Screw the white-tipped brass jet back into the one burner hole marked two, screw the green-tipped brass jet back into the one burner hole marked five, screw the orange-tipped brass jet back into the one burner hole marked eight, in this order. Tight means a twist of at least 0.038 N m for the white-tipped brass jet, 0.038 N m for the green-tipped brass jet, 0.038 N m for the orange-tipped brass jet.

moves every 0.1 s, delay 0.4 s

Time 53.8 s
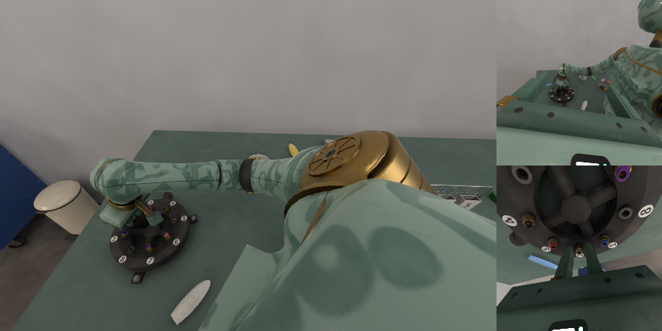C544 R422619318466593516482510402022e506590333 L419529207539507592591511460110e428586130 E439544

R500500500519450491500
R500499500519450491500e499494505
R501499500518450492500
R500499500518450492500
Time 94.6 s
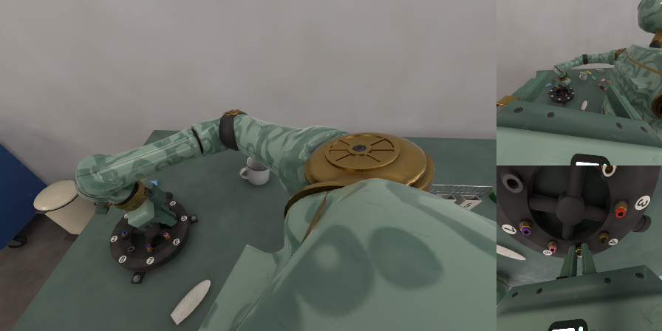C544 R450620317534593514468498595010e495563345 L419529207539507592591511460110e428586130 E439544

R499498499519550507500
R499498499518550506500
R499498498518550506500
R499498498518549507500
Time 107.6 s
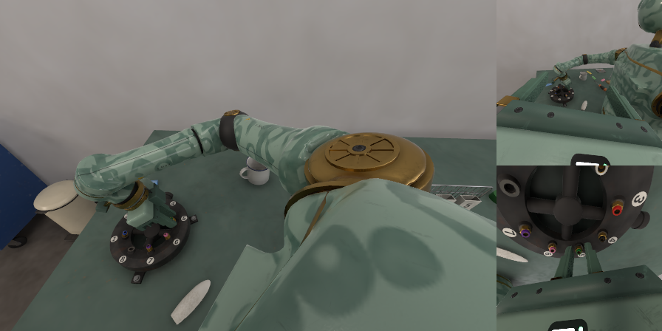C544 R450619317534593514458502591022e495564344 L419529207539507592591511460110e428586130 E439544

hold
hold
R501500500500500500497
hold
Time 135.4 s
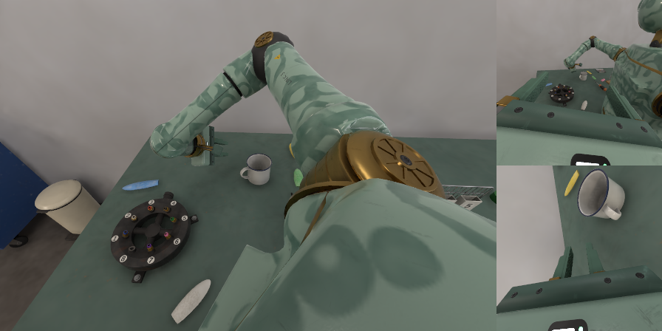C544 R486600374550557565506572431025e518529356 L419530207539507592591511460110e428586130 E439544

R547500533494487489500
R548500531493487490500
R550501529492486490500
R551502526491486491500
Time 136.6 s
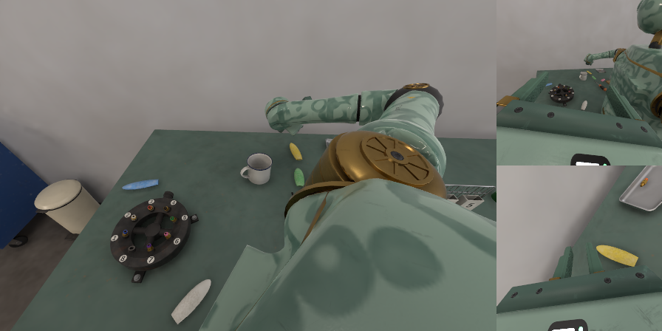C544 R546601412534560573571534439025e587546335 L419529207539507592591511460110e428586130 E439544

R555509496491485495500e515486476
R554511492491484496500e511483481
R551512489491484496500e508484485
R546513485492485496500e506487488
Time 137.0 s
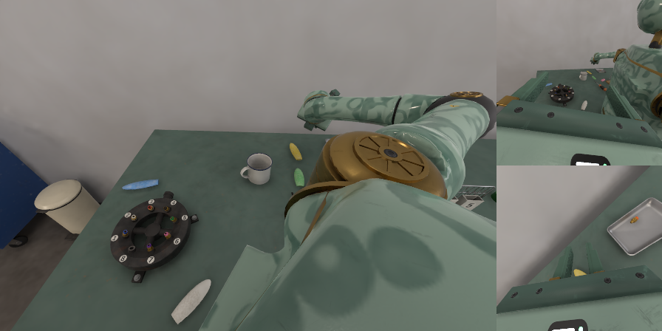C544 R570605416525569568585518451025e598544323 L419529207539507592591511460110e428586130 E439544

R539515483494487496500
R527515486495490497500
R515514490496493498500
R505509495498496499500
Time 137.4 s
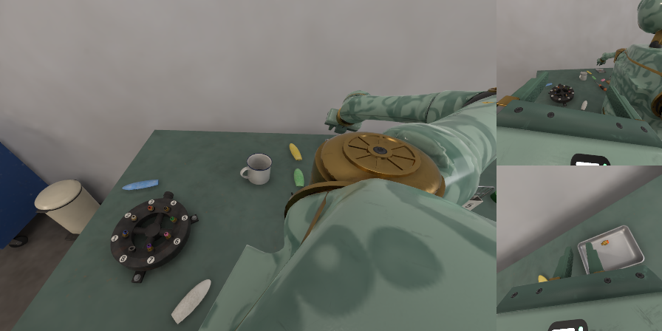C544 R593610413515577562595506469025e602538314 L419529207539507592591511460110e428586130 E439544

hold
hold
R500500500
hold
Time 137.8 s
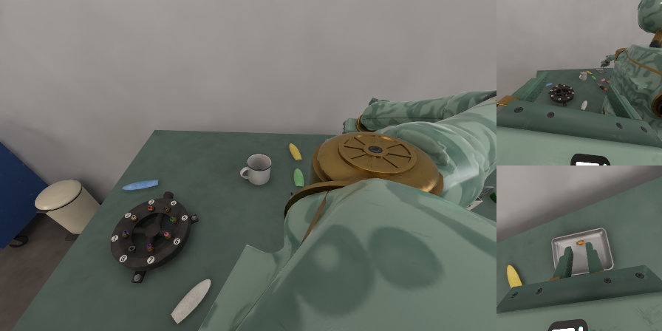C544 R605617407509582557599501484025e603536312 L419529207539507592591511460110e428586130 E439544

R500501501
R500503505500499500500
R500507509
R500512513
R500515515
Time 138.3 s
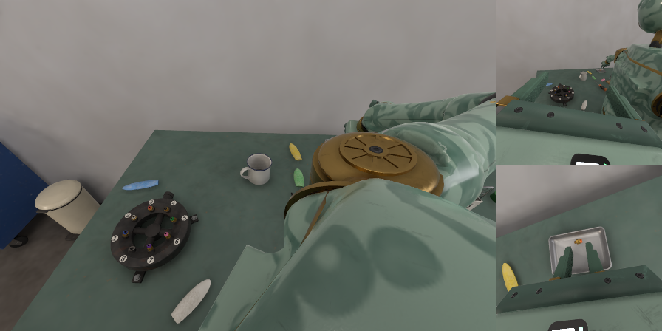C544 R605618406508582557599500485025e603536312 L419529207539507592591511460110e428586130 E439544

R500516513
R500516510500499500500
R501514505
R500512502
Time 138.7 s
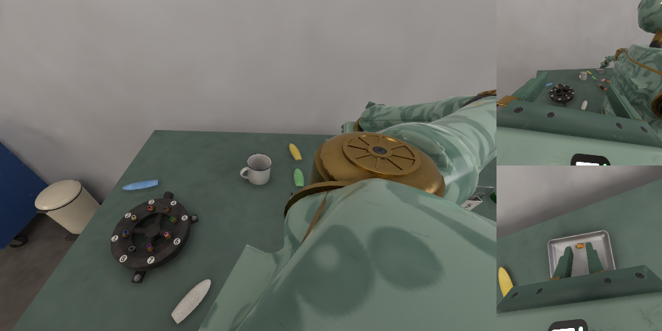C544 R605622411507582557599501486025e602539316 L419529207539507592591511460110e428586130 E439544

R500509500
R500507500
hold
hold
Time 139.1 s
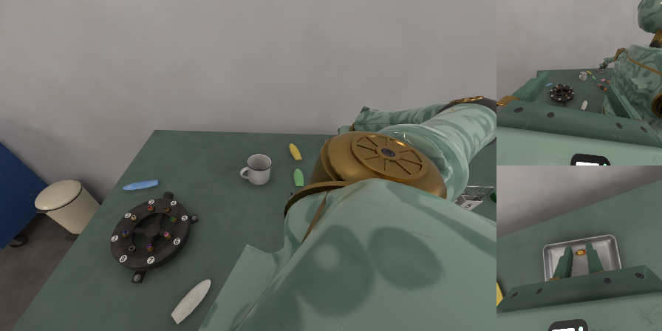C544 R605628414507582557599501487025e599545321 L419529207539507592591511460110e428586130 E439544

hold
R501502500500500500491
hold
hold
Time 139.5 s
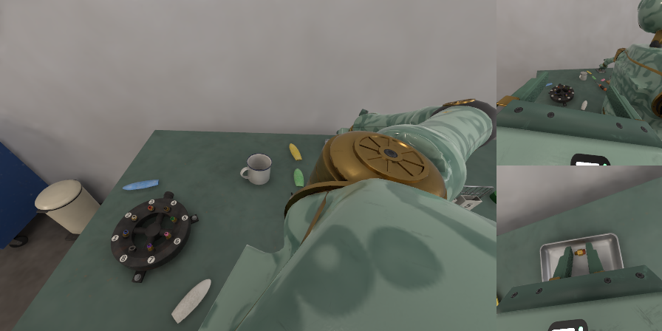C544 R605630415507582557599500487025e598547322 L419529207539507592591511460110e428586130 E439544

hold
hold
R500502500499500500495
hold
hold
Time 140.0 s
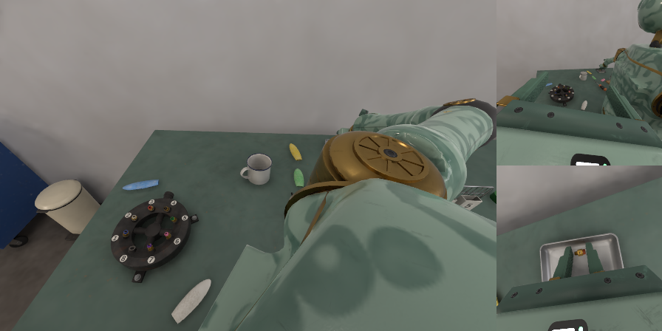C544 R605630415507582557599500487019e598547322 L419529207539507592591511460110e428586130 E439544

R498500499
R496498497500502500500
R495498496500508501500e499489503
R495499496499515501500e496490507
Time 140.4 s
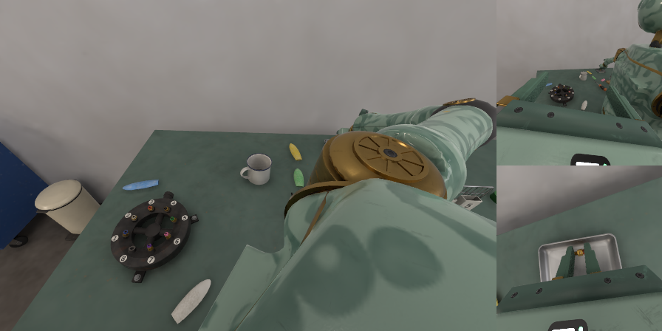C544 R605630415507582557599500487019e598546322 L419529207539507592591511460110e428586130 E439544

R495500496499521500500e495495508
R495500496499525500500e495500507
R496500496500527500500e494504508
R496500495500527500500
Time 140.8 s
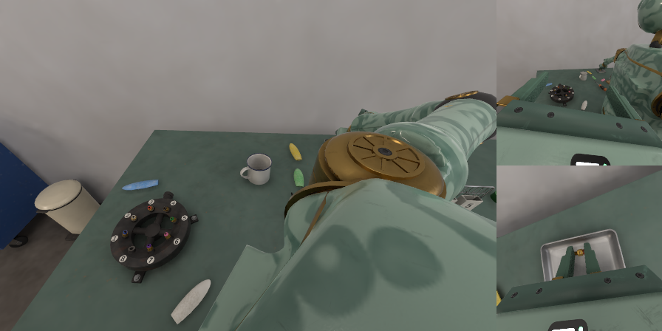C544 R604630413511582556598501479019e598543322 L419529207539507592591511460110e428586130 E439544

R496500495500527500500
R495500495499528500500
R495501495499528501500
R495501495499527501500e482503520
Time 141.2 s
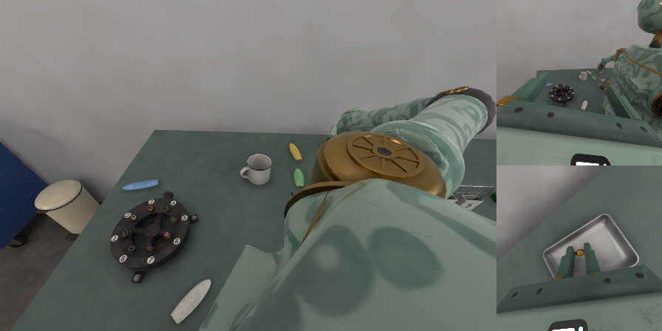C544 R602629412531582548584500446019e596543325 L419529207539507592591511460110e428586130 E439544

R495501494499527500500e481504519
R495501494499528500500
R497501496499527501500
R499501498499527501500e468497526
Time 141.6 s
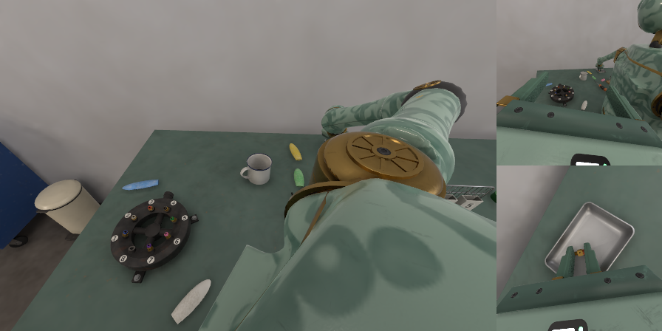C544 R600629410547582532556500417019e590543332 L419529207539507592591511460110e428586130 E439544

R500501499499527500500
R499501499500525500500
R498502500501516500500
R499504500
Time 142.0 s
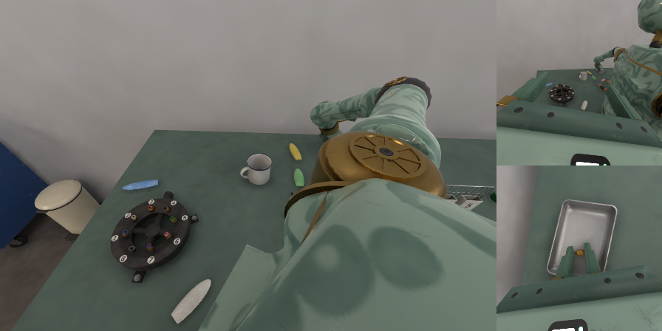C544 R599629408556582511520500402019e581544341 L419529207539507592591511460110e428586130 E439544

hold
R499504500500499502510
R499504500499499502509
R500504500
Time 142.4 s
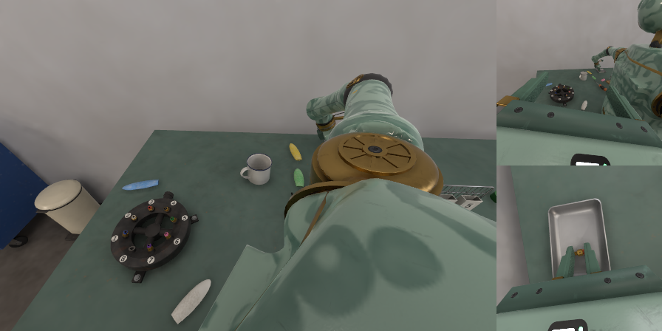C544 R599629408558581494490500400019e568545349 L419529207539507592591511460110e428586130 E439544

R500504501500500501500
R500503500
R500499500
R500494500
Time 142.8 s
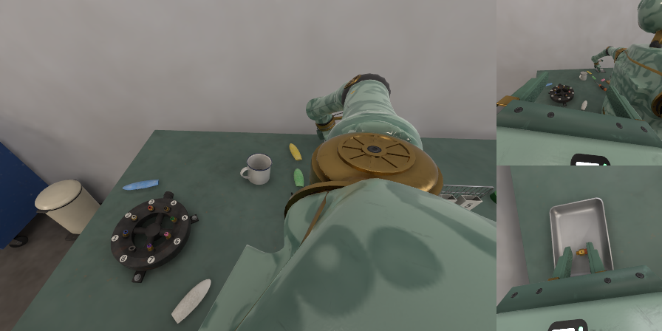C544 R599629408557582494491499400028e567545350 L419529207539507592591511460110e428586130 E439544

R501493500
hold
R500499500
hold
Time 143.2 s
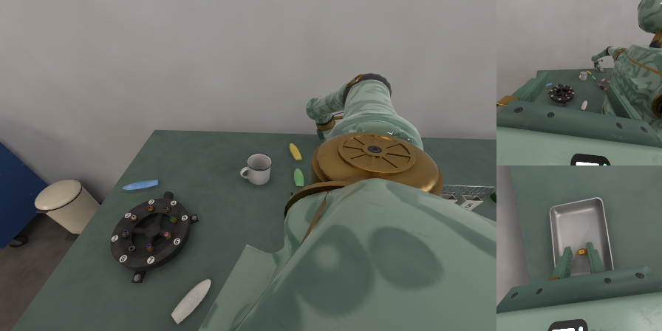C544 R598629407557582494490499400028e567545349 L419529207539507592591511460110e428586130 E439544

hold
R500498499
R500497499
R500495499
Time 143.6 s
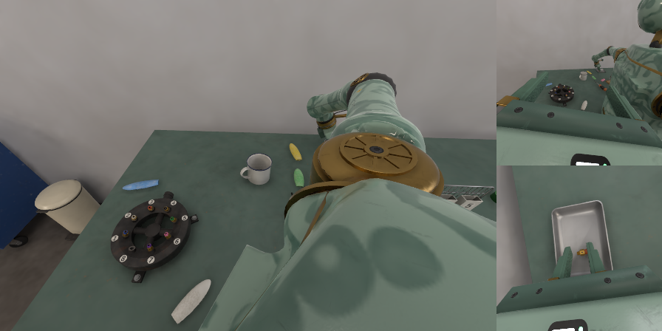C544 R599627408557582494491500400028e569544349 L419529207539507592591511460110e428586130 E439544

R500493499
R500493497
R500493496500498500500
R499493496499487504500
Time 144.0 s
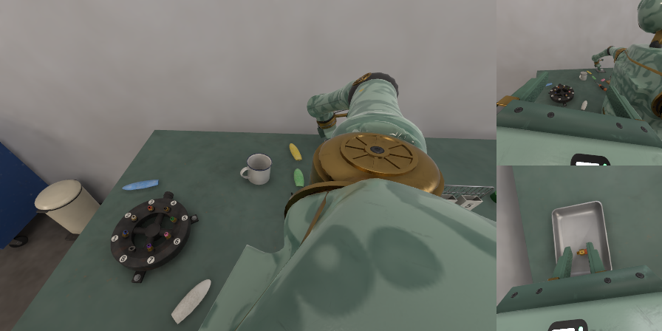C544 R599627407557582494491499400028e570544348 L419529207539507592591511460110e428586130 E439544

R500492496499475507500
R500492495500468507500
R499492495501466506489
R499493495502465504500
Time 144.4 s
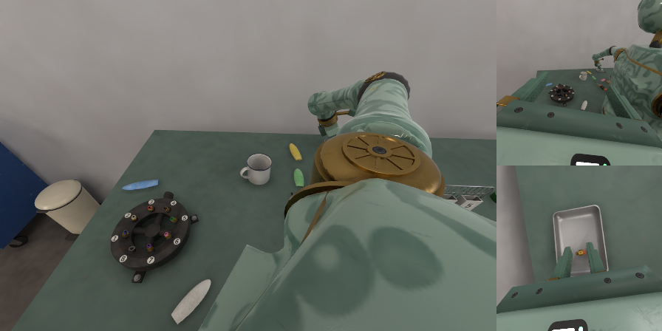C544 R598624406556583496494499400028e574543346 L419529207539507592591511460110e428586130 E439544

R499493495503464503500
R499493495504464501500
R500494494505465499500
R499495494506466497500e520503463
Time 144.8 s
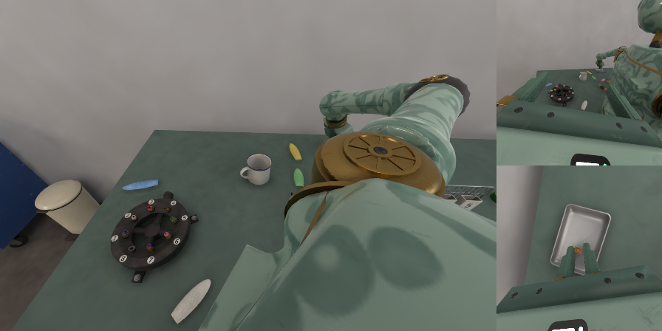C544 R598621405544588519540500408017e590541333 L419529207539507592591511460110e428586130 E439544

R499495494507466496500
R499497494508469495500
R499498494509473495500
R499501497507479496500
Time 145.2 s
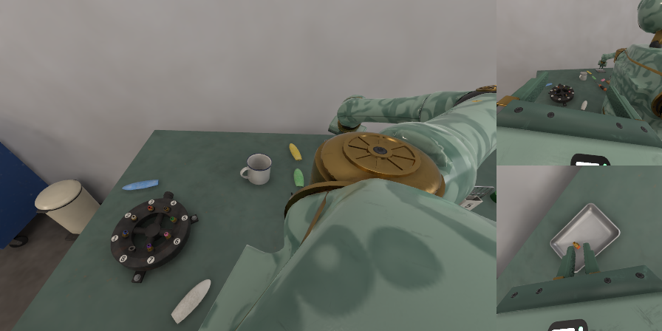C544 R597618402527586543581504441017e601539318 L419529207539507592591511460110e428586130 E439544

R501502499505486496500
R501502500503493498500
hold
hold
